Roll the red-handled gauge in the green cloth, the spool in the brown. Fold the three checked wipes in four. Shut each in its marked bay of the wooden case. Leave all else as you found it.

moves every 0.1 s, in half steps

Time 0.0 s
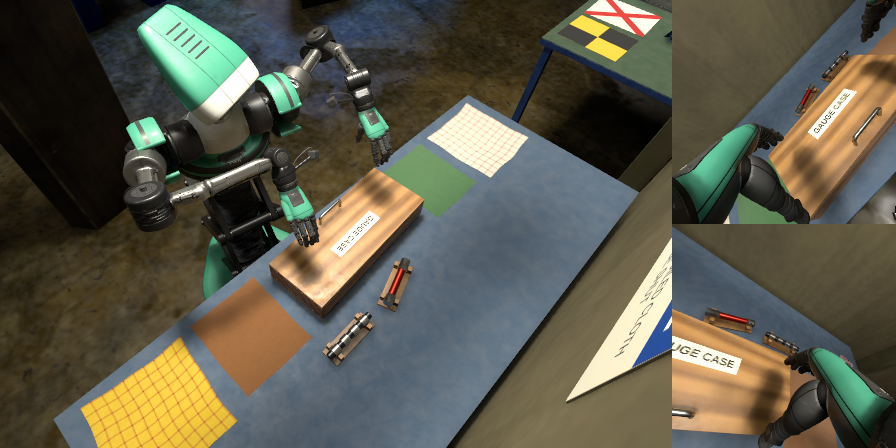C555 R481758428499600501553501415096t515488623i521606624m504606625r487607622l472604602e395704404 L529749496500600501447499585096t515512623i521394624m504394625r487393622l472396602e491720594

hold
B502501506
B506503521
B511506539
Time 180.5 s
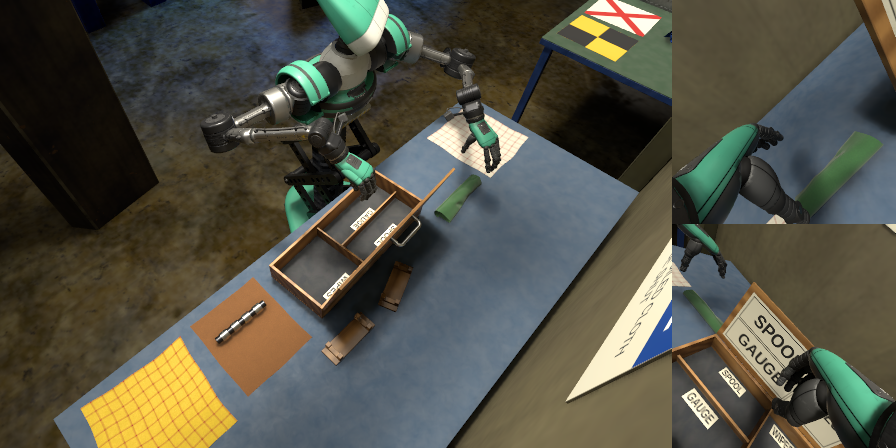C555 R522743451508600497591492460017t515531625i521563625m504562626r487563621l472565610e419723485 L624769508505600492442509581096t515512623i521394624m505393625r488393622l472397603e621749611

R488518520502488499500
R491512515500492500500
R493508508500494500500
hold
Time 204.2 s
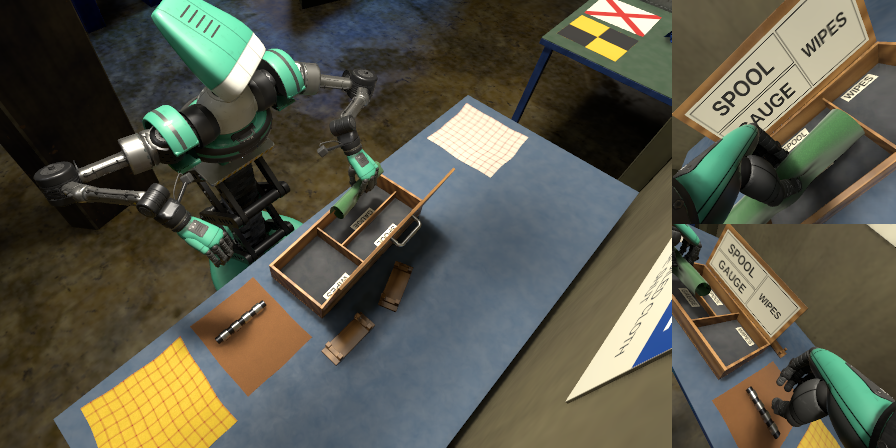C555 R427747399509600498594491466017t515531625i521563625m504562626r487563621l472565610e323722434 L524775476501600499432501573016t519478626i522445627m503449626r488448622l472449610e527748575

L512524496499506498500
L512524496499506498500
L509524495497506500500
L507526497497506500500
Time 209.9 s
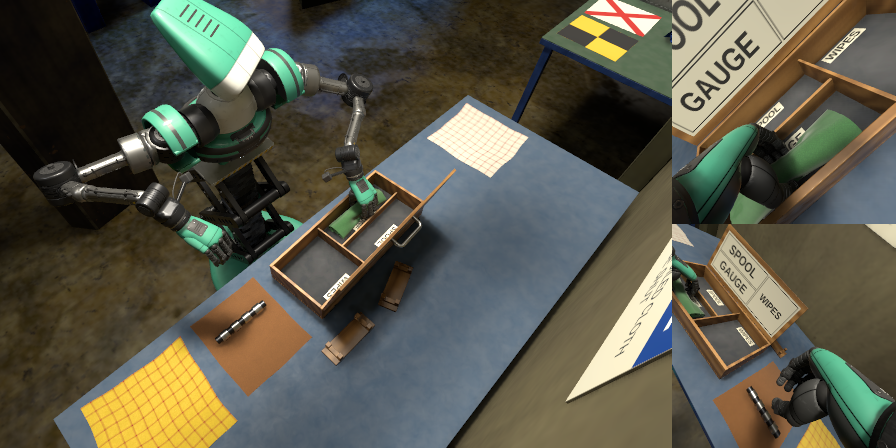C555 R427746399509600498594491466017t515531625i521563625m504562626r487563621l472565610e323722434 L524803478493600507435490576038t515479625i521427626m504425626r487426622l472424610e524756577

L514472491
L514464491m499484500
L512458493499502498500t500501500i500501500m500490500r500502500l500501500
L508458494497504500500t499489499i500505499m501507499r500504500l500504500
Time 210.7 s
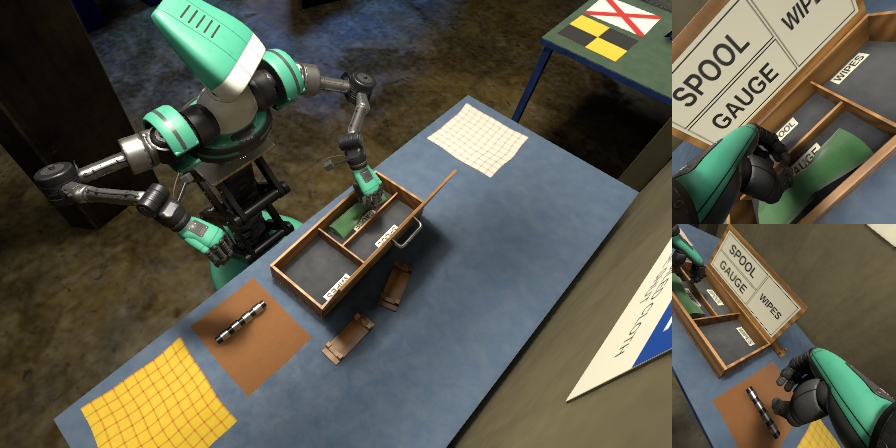C555 R427747399509600498594491466017t515531625i521563625m504562626r487563621l472565610e323722434 L527787475497600505437494578013t517460619i521438623m504428624r487430621l473428610e526752575

L500454497496506498500m500499502
L499454496496506498500
L501456494497506497500m500502500
L499460496497506497500
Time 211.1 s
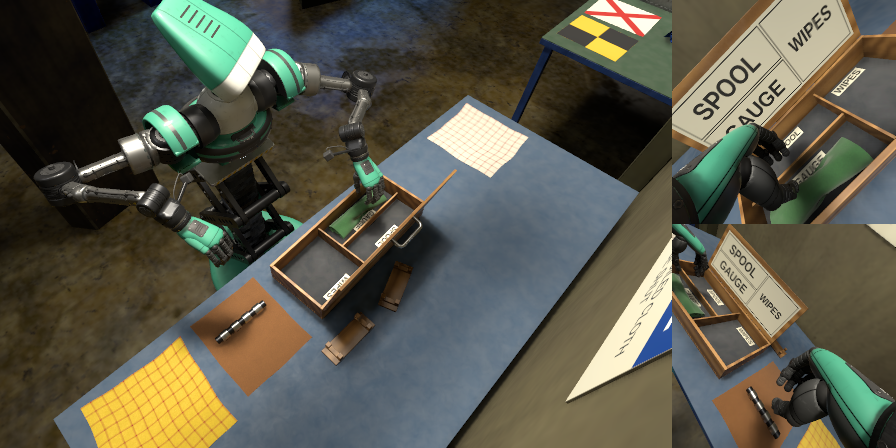C555 R427747399509600498594491466017t515531625i521563625m504562626r487563621l472565610e323722434 L527778474498600503441497581037t515479624i521427625m504426626r487426621l473424610e527749575

L500466497
L502474499497502500500
L502484499497502500500
L502490499
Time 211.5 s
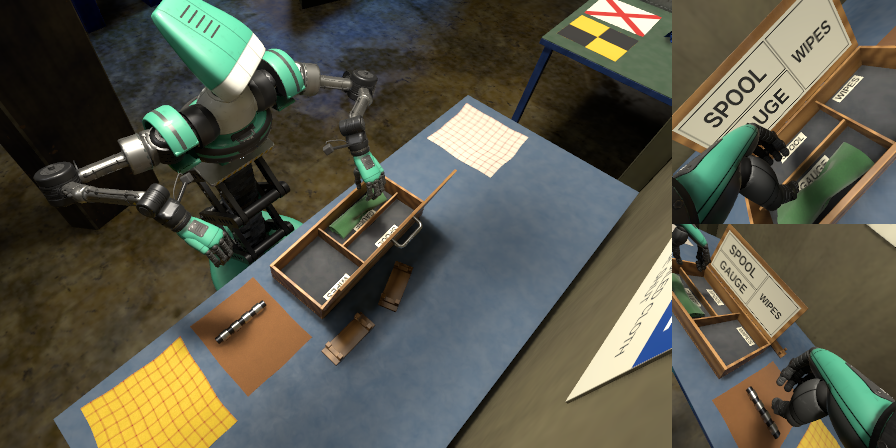C555 R427747399509600498594491466017t515531625i521563625m504562626r487563621l472565610e323722434 L527773474500600501442499582037t515479624i521427625m504427625r487426621l473424610e527748574

L499494498
hold
hold
hold
B500498500
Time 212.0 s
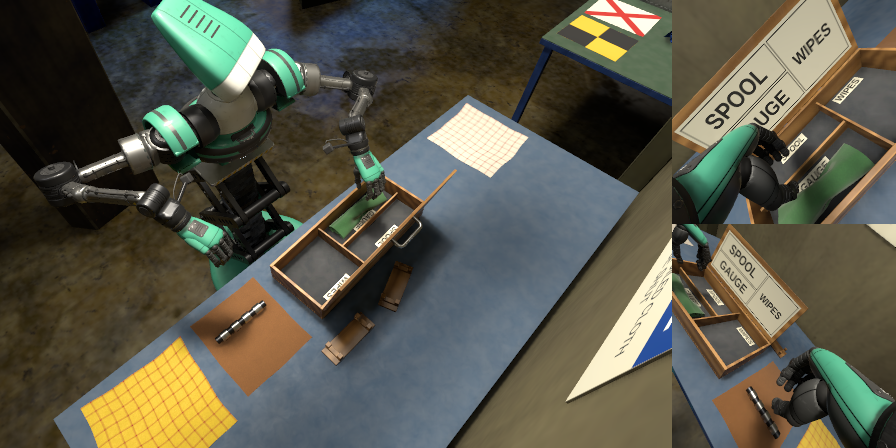C555 R427747399509600498594491466017t515531625i521563625m504562626r487563621l472565610e323722434 L527772473500600501443499582037t515479624i521427625m504427625r487426621l473424610e527748574

B500493500
B499485500
B499477500
L495498497 B498469500
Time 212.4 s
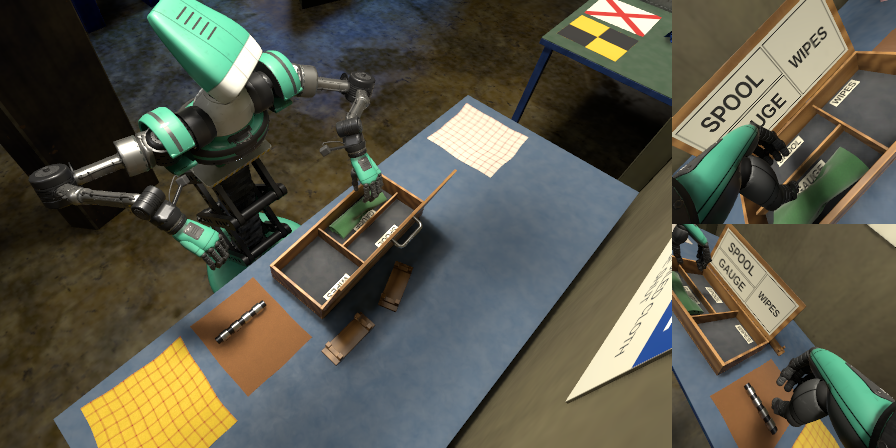C555 R424746396508600498594491466017t515531625i521563625m504562626r487563621l472565610e319722430 L523772470499600500443499582037t515479624i521427625m504427625r487426621l473424610e523748570

B498462500
B498456500
B498451499
B497447499
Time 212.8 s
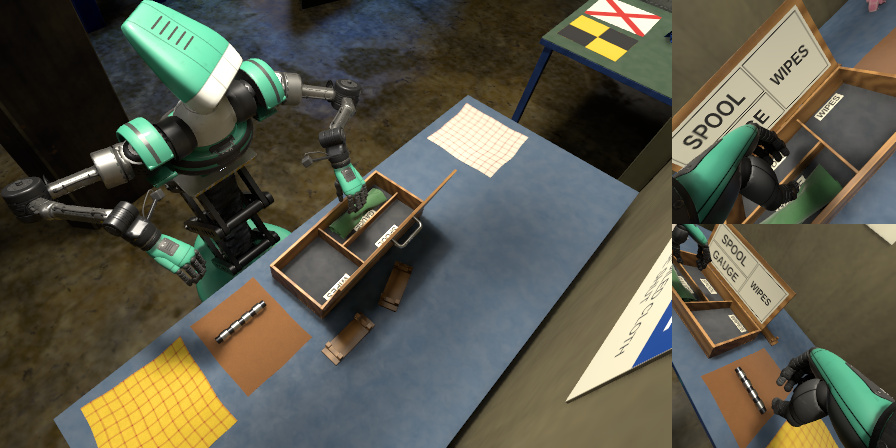C555 R411747383509600498594491466017t515531625i521563625m504562626r487563621l472565610e306722418 L510772458499600500443499582037t515479624i521427625m504427625r487426621l473424610e510748558

B497443500
B497441500
B497440500
B497440499
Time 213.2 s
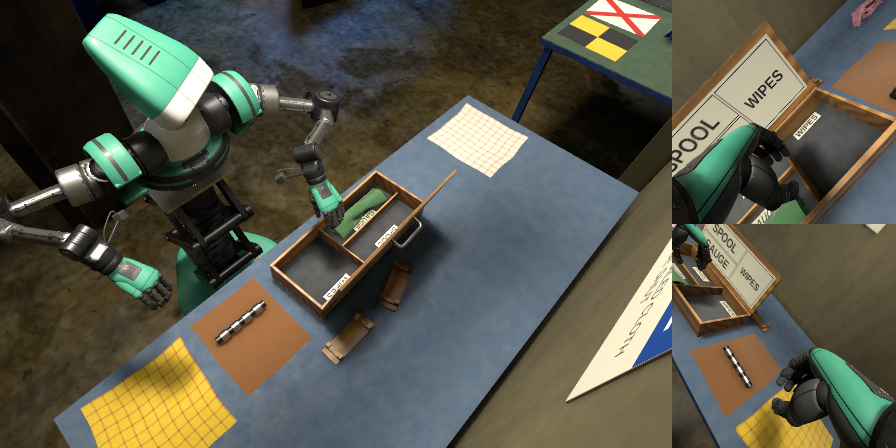C555 R392747367509600498594491466017t515531625i521563625m504562626r487563621l472565610e289722403 L492772442500600501443499582037t515479624i521427625m504427625r487426621l473424610e493748542

B497441500
B497444500
B497448500
B497452499
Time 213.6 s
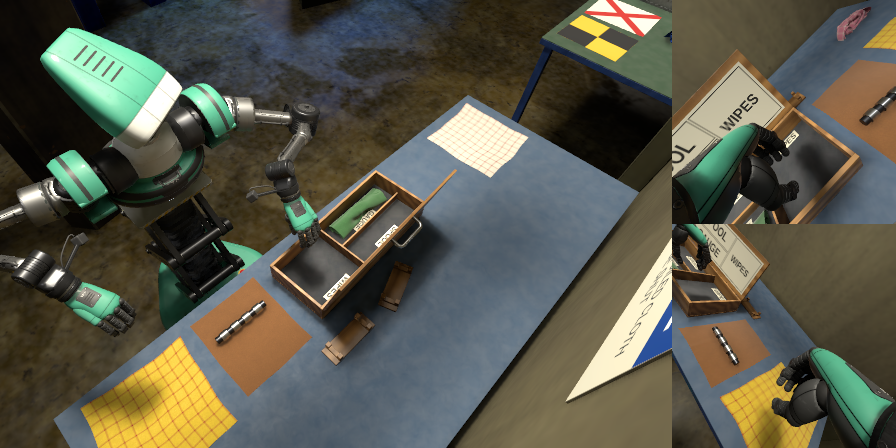C555 R375747351509600498594491466017t515531625i521563625m504562626r487563621l472565610e271722387 L475772426500600501443499582037t515479624i521427625m504427625r487426621l473424610e476748527

B498458500
B498464500
B498471500
L503500503500500500500 B499479500
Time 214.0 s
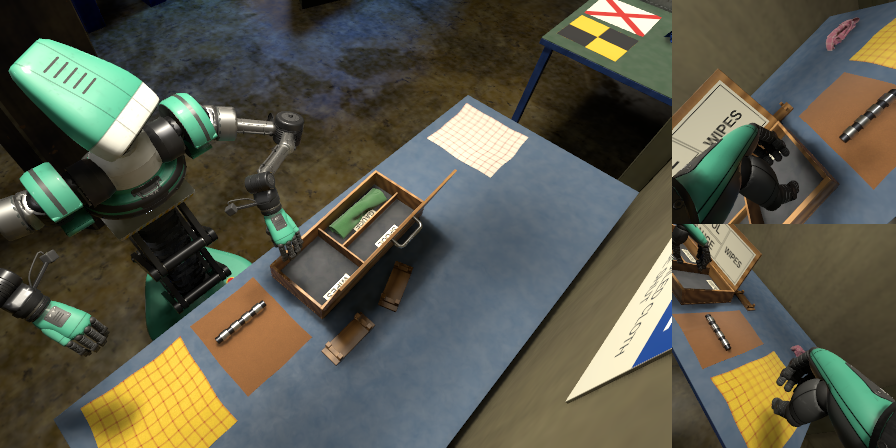C555 R363747341509600498593491466017t515531625i521563625m504562626r487563621l472565610e260722377 L463772415500600501443499582037t515479624i521427625m504427625r487426621l473424610e464748516

B500488500
hold
hold
hold
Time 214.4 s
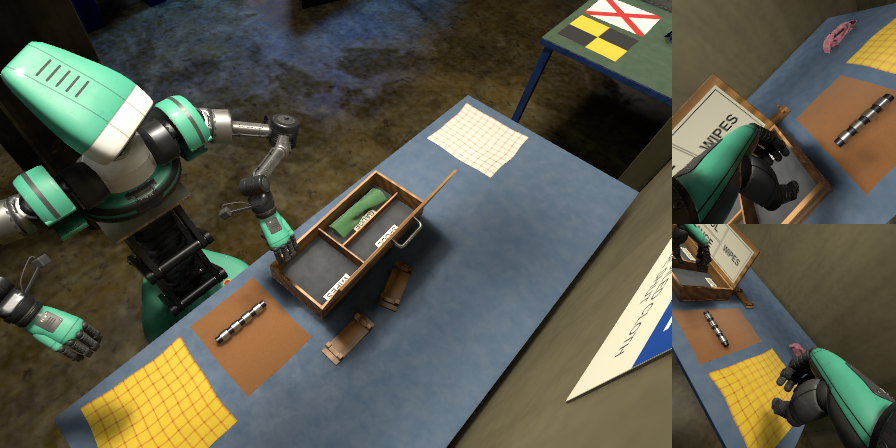C555 R361747339509600498593491466017t515531625i521563625m504562626r487563621l472565610e258722375 L461772414500600501443499582037t515479624i521427625m504427625r487426621l473424610e462748514

hold
hold
hold
hold
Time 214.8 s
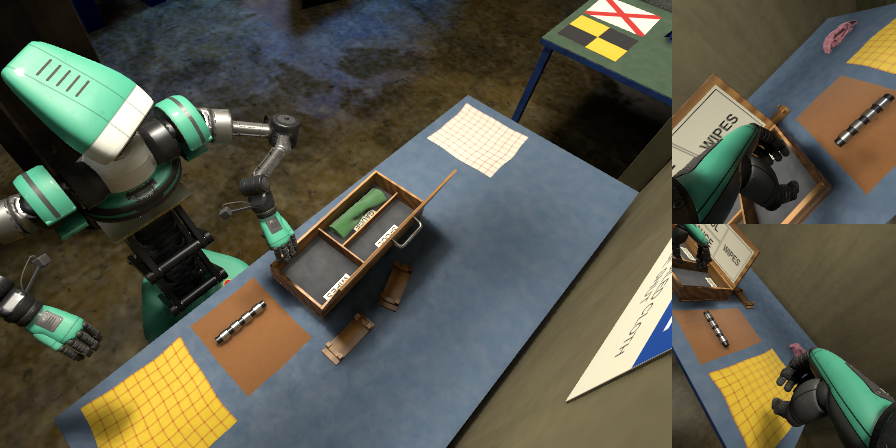C555 R361747339509600498593491466017t515531625i521563625m504562626r487563621l472565610e258722375 L461772414500600501443499582037t515479624i521427625m504427625r487426621l473424610e462748514

hold
R503502503t500497500i500503500m500504500r500504500l500503500 L497500500t500502500i500499500m500499500r500499500l500499500
R507506505t500491500i500509500m500509500r500509500l500509500 L493500498
R514512511500502500500t500489500i500511500m500511500r500511500l500510500 L487502493498502501500
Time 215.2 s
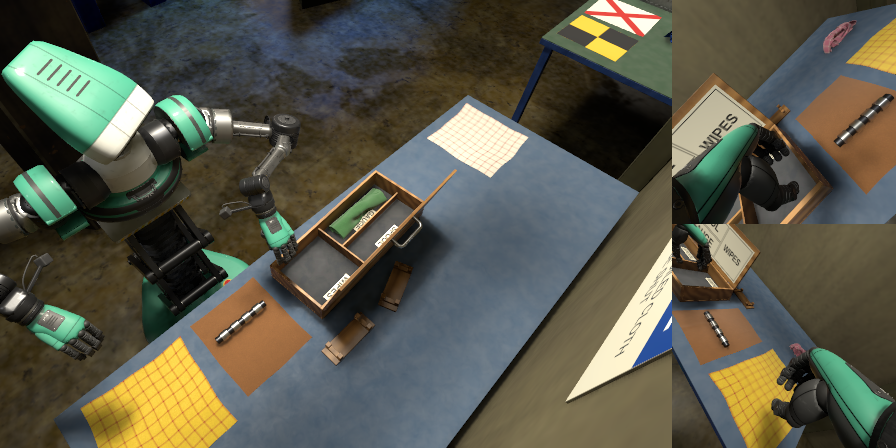C555 R362747340509600498594491466023t515528625i521566625m504566626r487566621l472568610e258722374 L461772414500600501443499582039t515480624i521426625m504426625r487426621l473424610e462748514

R523518515503502500500l500508500 L484502490
R530524522503504500500 L476504486498504501500
R538530528503504500500 L471504483497504503500
R544534532503504500500 L465506482497504503500
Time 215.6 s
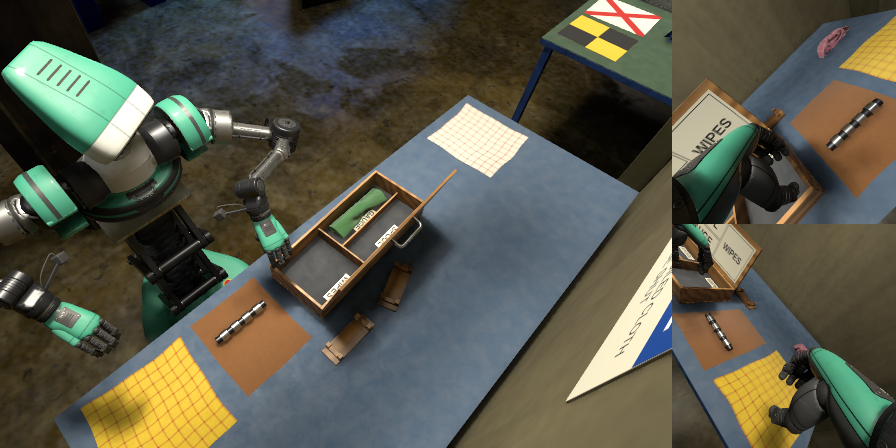C555 R368752344508600499593492463039t515520625i521574625m504574626r487574621l472576610e261723371 L456773411499600499445500583040t515481624i521426626m504426625r487426621l473424610e462750511

R548536534503504500500 L464506480497504503500
R550540534503506500500 L461508477497506503500
R550540537503506500500 L461508477495506504500
R549540535503504500500 L461508480495504504500
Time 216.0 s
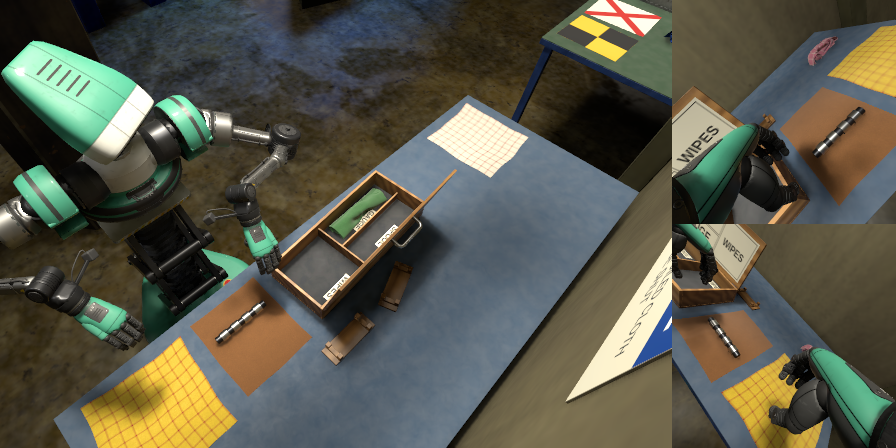C555 R378760351508600501591493460039t515520625i521574625m504574626r487574621l472576610e268727364 L448774406497600497448501585040t515481624i521426626m504426625r487426621l473424610e462752506

R549538535503504500500 L461510480495504504500
R550540537503504500500 L464514480497506505500
R549538535503506500500 L466520481497506505500
R549540535503506500500 L472526484497504503500
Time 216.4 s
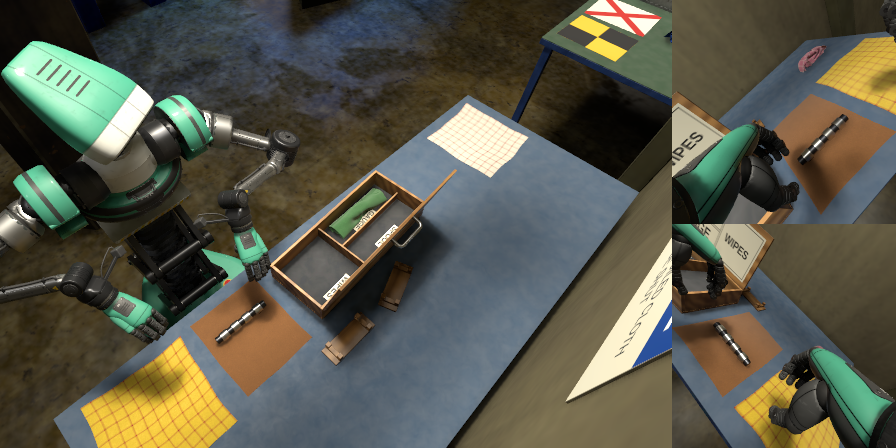C555 R388768358507600503590495457039t515520625i521574625m504574626r487574621l472576610e279734357 L441777402493600494451502587040t515481624i521426626m504426625r487426621l473424610e461756502

R549540535503504500500 L474534487
R549538535503504500500 L481538492498502501500
R549538535503506500500e562530481 L486542496
R547542536503506500500 L493544501
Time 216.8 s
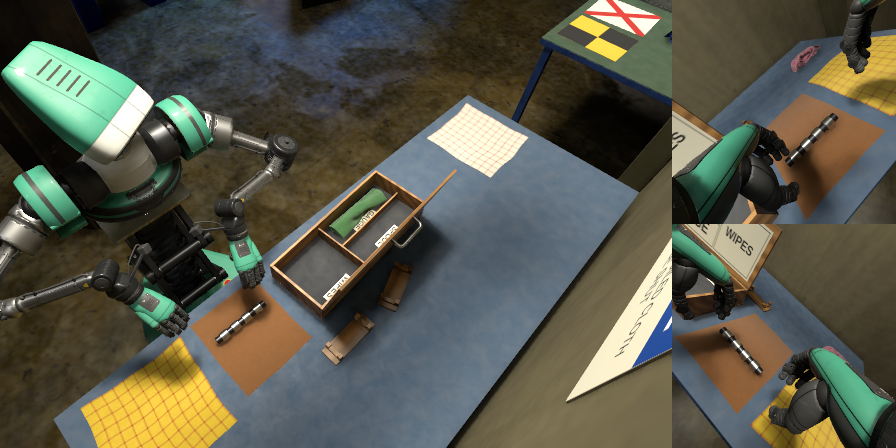C555 R398777366507600506588497453039t515520625i521574625m504574626r487574621l472576610e291741352 L437785400492599493452502588040t515481624i521426626m504426625r487426621l473424610e459759501

R545546533503504500500 L497544503
R538554528503504500500 L500546503
R532558523 L501544502e497508513
R524564517 L503544503
